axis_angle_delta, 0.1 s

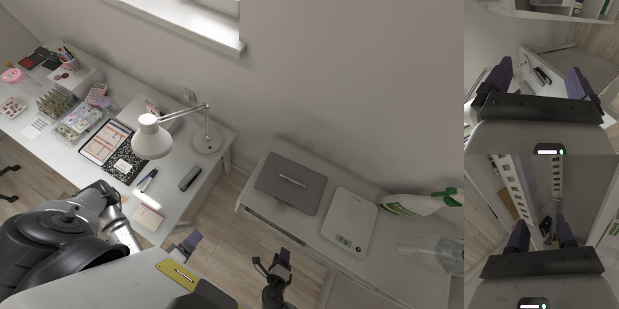R 191 -222 814, 82 -3 -57, 57 -2 82, 47. L 79 116 934, 81 -16 -57, -56 11 -82, 94. Base. Camera 209 27 1633, 32 17 -93, 48 -88 0

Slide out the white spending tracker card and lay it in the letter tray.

done
